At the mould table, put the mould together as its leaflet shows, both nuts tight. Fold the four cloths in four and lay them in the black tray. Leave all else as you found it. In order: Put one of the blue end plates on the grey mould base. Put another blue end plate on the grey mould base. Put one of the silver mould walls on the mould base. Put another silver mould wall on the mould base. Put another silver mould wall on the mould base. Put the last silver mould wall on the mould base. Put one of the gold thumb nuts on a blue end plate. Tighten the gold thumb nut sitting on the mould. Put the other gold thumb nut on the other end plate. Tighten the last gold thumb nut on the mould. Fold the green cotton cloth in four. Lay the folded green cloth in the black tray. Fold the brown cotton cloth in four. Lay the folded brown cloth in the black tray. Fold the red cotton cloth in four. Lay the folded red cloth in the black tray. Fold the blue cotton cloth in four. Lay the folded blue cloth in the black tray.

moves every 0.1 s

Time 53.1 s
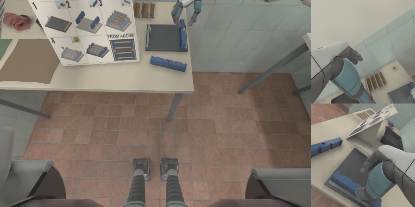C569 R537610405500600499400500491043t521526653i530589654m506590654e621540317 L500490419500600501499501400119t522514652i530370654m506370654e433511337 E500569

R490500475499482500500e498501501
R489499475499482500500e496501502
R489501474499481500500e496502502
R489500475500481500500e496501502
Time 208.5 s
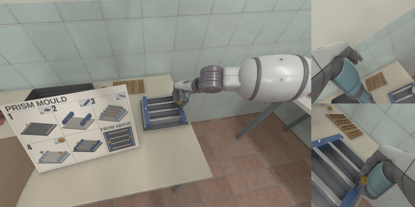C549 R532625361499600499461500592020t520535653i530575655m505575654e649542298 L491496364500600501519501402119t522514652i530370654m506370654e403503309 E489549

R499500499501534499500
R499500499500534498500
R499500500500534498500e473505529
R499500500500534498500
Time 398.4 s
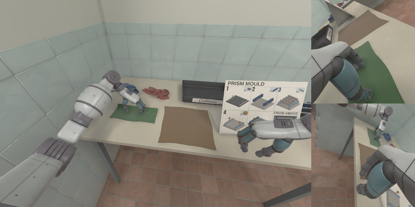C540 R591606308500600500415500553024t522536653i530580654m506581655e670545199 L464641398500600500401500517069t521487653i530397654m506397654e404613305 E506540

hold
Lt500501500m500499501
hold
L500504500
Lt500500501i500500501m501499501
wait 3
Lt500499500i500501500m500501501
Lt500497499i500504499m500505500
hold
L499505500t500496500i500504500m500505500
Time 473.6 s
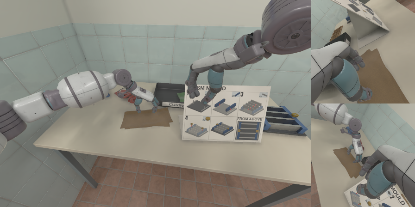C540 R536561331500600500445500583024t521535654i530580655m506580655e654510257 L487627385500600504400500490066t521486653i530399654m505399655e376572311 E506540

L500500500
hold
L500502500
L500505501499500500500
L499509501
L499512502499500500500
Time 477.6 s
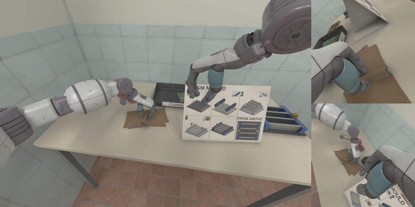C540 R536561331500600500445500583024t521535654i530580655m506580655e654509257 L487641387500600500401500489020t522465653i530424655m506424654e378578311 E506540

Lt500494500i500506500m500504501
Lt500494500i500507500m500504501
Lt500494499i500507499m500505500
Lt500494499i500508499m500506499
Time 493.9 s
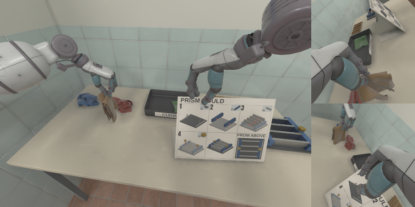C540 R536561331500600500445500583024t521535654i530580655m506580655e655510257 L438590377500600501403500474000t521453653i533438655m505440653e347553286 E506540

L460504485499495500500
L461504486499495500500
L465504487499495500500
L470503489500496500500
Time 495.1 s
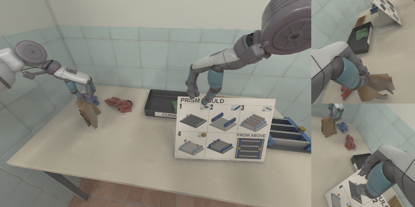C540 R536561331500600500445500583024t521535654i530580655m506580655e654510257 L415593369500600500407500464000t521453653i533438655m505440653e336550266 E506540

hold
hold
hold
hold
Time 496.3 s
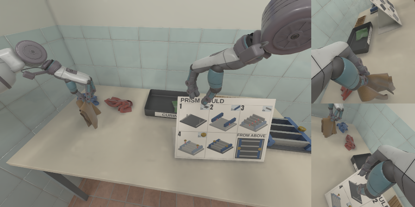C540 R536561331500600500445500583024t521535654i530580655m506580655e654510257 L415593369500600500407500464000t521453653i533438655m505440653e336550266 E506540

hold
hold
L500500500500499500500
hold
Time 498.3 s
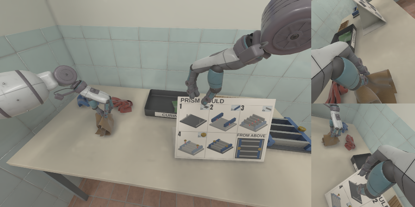C540 R536561331500600500445500583024t521535653i530580655m506580655e654510257 L433618367500600500401500487000t521453653i533438655m505440653e342559276 E506540

L520515498500502500500
L521515498500502500500
L521516498500503500500
L521516497
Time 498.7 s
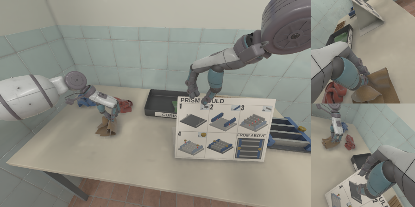C540 R536561331500600500445500583024t521535654i530580655m506580655e654509257 L441624366500600500400500490000t521453653i533438655m505440653e344561280 E506540

L521515498500502500500
L521515497500502500500
L521514497500503499500
L522513497
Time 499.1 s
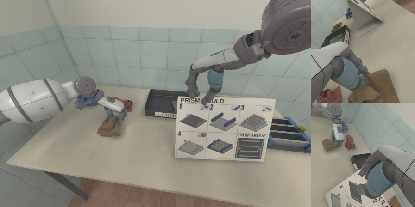C540 R536561331500600500445500583024t521535654i530580655m506580655e654509257 L449630365500600500400500493000t521453653i533438655m505440653e348565284 E506540

L522511498500502500500
L524509498
L524508497501501500500e510504512
L526506497e510503512
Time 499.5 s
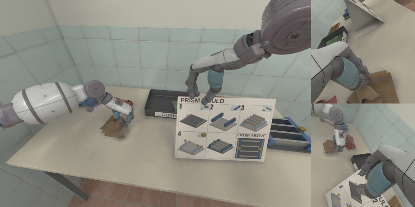C540 R536561331500600500445500583024t521535654i530580655m506580655e654509257 L459634364500600500400500495000t521453653i533438655m505440653e352568289 E506540

L525504497500501500500e511503513
L526504497
L525504497500501500500
L524504497
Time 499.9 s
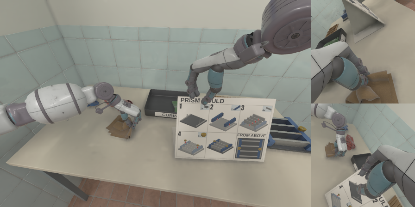C540 R536561331500600500445500583024t521535653i530580655m506580655e654509257 L469635363499600500400499496000t521453653i533438655m505440653e357570294 E506540

L522503498500501499500
L519503498500501499500
L516502498
L512502498501501500500
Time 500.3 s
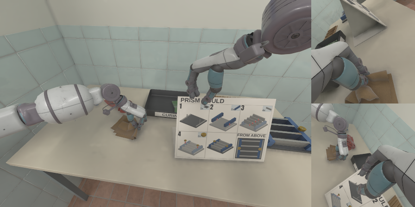C540 R536561331500600500445500583024t521535653i530580655m506580655e654509257 L476636362500600500400500497000t521453653i533438655m505440653e361573297 E506540

L510501499
hold
L502500500
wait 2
L500500500t503476490i496516493m501505497
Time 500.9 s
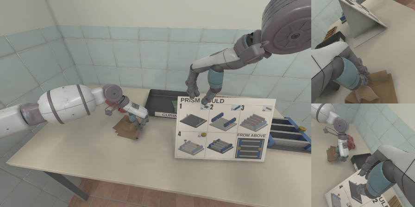C540 R536561331500600500445500583024t521535653i530580655m506580655e654509257 L478637362500600501400500498000t521453653i533438655m505440653e362573298 E506540

L501499500t502490496i497504498m501495500
L502499500t500507499i498489500m501488500
L502498500t500513500i497483499m500481501
L502499500t501515501i498481500m500484501
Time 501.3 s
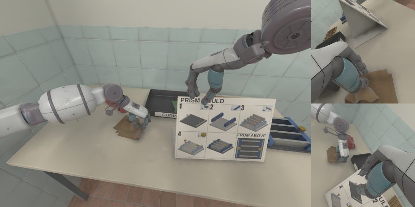C540 R536561331500600500445500583024t521535654i530580655m506580655e654509257 L479636362500600501400500498014t521460653i531426654m506425654e362573298 E506540

L501499500t500510501i498487500m500490501
Lt500503500i499495500
Li499500500
Li500501500
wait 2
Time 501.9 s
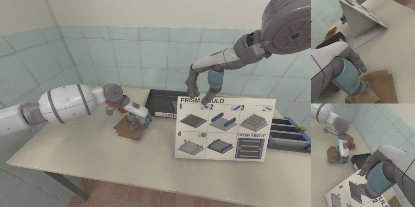C540 R536561331500600500445500583024t521535653i530580655m506580655e654509257 L479636362500600501400500498027t521466653i530418655m506419654e362573299 E506540

L500492500499499500500t500504500i500496500m500496500e499493502
L500483500t500507500i500493500m500492500
L499475501500498500500t500510500i500490500m500489500
L497474500500497500500t500509500i500491500m500491500
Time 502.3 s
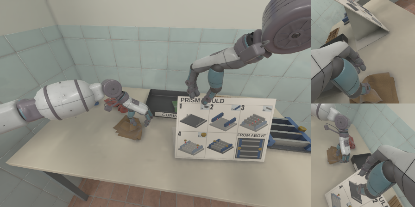C540 R536561331500600500445500583024t521535654i530580655m506580655e654509256 L479629362500600500400500496043t521474653i530410655m506410654e362570299 E506540

L492477502500492500500
L488482503500487500500
L483488505500484500500
L481492504500483500500
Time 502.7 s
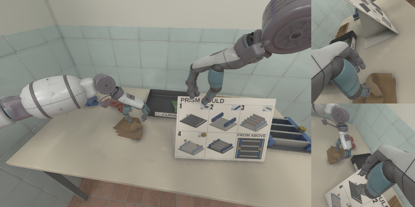C540 R536561331500600500445500583024t521535654i530580655m506580655e654509257 L474622363500600500402500478051t521478653i530406655m506406654e357566295 E506540

L480495505500482500500
L480496505500481500500e485490484
L480497506500481500500e486488485
L479497505500482500500e486490484
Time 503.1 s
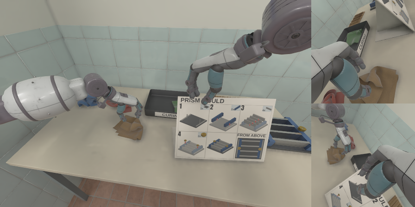C540 R536561331500600500445500583024t521535654i530580655m506580655e655510257 L466621365500600500412500453051t521478653i530406655m506406654e351563289 E506540

L478499505500482500500e488495484
L476502506500482500500
L476504506501482500500
L474507506501482501500
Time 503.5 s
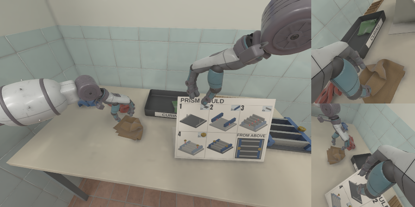C540 R536561331500600500445500583024t521535654i530580655m506580655e655510257 L456622368501600500426500433051t521478653i530406655m506406654e346561283 E506540

L476506506501483501500
L478506505500484501500
L481505504500487500500
L483505504500489500500
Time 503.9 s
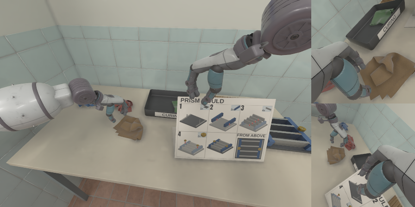C540 R536561331500600500445500583024t521535654i530580655m506580655e654510257 L447624370500600500442500419051t521478653i530406655m506406654e343561278 E506540

L487504504500491500500
L491503502500493501500
L495502501501496501500
hold
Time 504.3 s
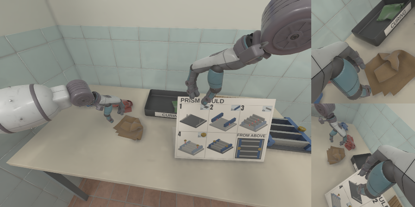C540 R536561331500600500445500583024t521535654i530580655m506580655e654510257 L444625371500600500449500414051t521478653i530406655m506406654e342561276 E506540

L500500500
hold
hold
L499504501500498500500
L498509502500496500500t500496500i500503500m500501500
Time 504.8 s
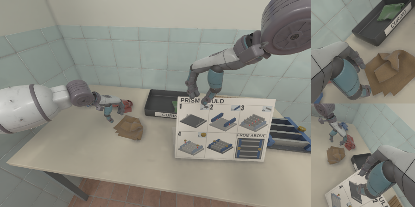C540 R536561331500600500445500583024t521535654i530580655m506580655e654510257 L444626371500600500450500414051t521478653i530406655m506406654e342561276 E506540

L497514503500493500500t500499500i500501500
L497515504500492500500t500498500i500501500
L496518504500491500500t501493499i500504499m500503499e502504503
L496519504500491500500t500500501i500501500m500501500
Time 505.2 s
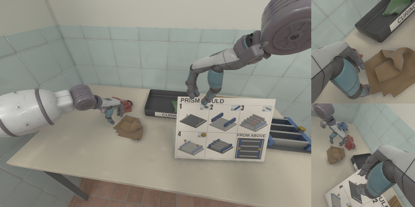C540 R536561331500600500445500583024t521535654i530580655m506580655e654510257 L443631372500600500459500409046t521474653i530408654m506408654e343563276 E506540

L497518504500493500500t500496500i500503500m500502500
L498517502500495500500t499503501i500499501m500500501
L498515501t500502500
L499513500i500499500
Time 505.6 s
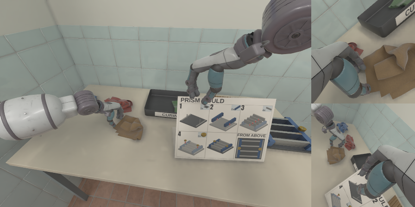C540 R536561331500600500445500583024t521535653i530580655m506580655e654509257 L442638373500600500466500406045t521474653i530409655m506409655e344566277 E506540

L500510500
L500508500
L500504500
hold
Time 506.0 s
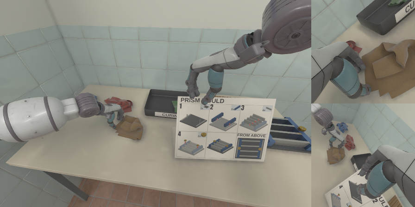C540 R536561331500600500445500583024t521535653i530580655m506580655e654509257 L442641374500600500466500406046t521475653i530410654m506409655e344567277 E506540

Li500499500
hold
Lm499500499
L500500500
L500496500i501499501
L502495500
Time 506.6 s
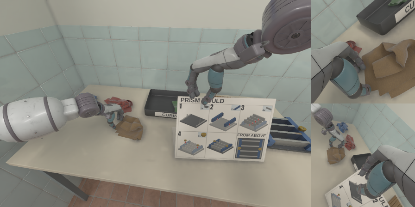C540 R536561331500600500445500583024t521535653i530580655m506580655e654509257 L442641373500600500466500406046t521475653i530409655m505409654e344567277 E506540

L505495498
L507500497m501500501
L504503498i499500499
L502506500
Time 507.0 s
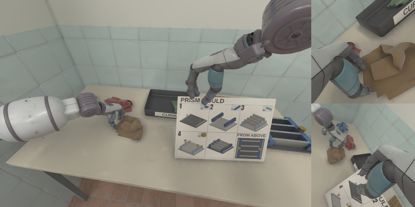C540 R536561331500600500445500583024t521535653i530580655m506580655e654509257 L444640373500600500466500406046t521475653i530409655m506409655e344567278 E506540

L500505501
L500504500
hold
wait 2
Lt500497500i500502500m500504499
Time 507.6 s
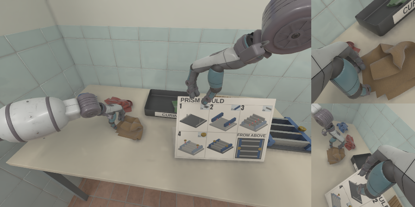C540 R536561331500600500445500583024t521535653i530580655m506580655e654509257 L444641373500600500466500406046t521475653i530408654m506409655e345568278 E506540

Lt500495500i500504500m500506499
Lm500505500
Lt500496500i500504500m500504500
Lt500496500i500504500m500504500
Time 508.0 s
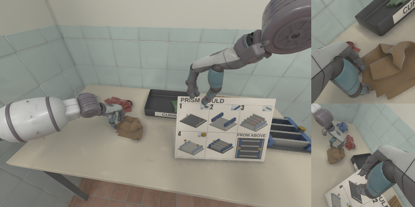C540 R536561331500600500445500583024t521535654i530580655m506580655e654509257 L444641373500600500466500406038t521472653i529413654m506415654e345568278 E506540

Lt500496500m500505500
Lt500496500i500504500m500504500
Lt500495500i500504500m500504500
Lt500495500m500504500
